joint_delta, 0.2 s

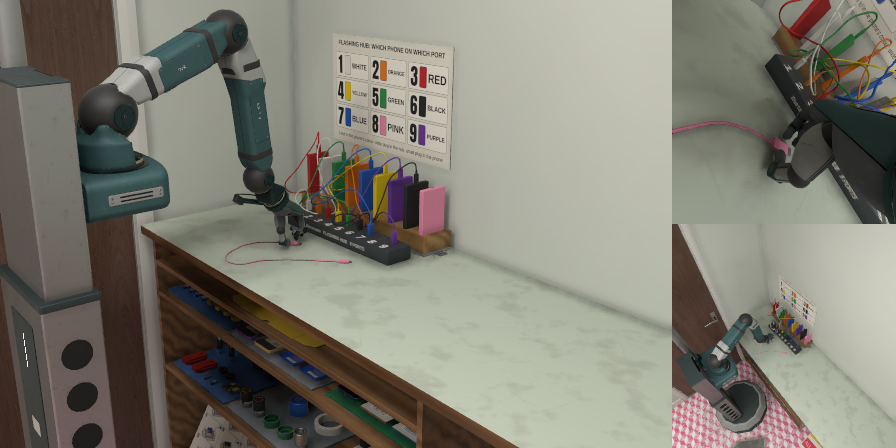R joints -12 61 112 -32 -9, 563 117 4, 6 -8 -99, 94 33 3, 11, tips 17 28 107, 18 66 108, 6 43 75. Torso joints 741. Base. Camera -550 -1573 732, 56 76 -32, 80 -60 -1

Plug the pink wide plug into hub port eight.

R498514492494502501t501500500i500500500m500500500 B500500500
